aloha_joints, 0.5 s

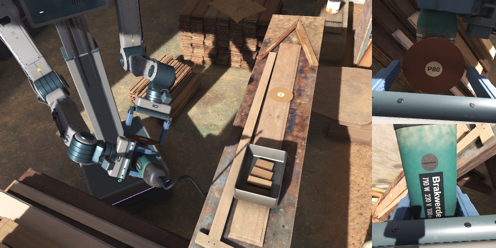R joints 32 -12 66 42 -73 165, 723 50 951, 30 79 -53, 40 -61 -69, 59. L joints 13 -9 102 26 -86 -3, 607 67 955, 41 -57 -71, -26 -82 51, 110. Torso joints 864. Camera 1357 -65 1746, -66 25 -71, 42 90 -8
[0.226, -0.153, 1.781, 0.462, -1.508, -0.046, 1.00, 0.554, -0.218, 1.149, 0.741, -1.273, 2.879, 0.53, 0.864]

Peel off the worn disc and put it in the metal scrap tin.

[0.224, -0.163, 1.771, 0.452, -1.498, -0.049, 0.64, 0.549, -0.217, 1.167, 0.742, -1.282, 2.888, 0.44, 0.865]
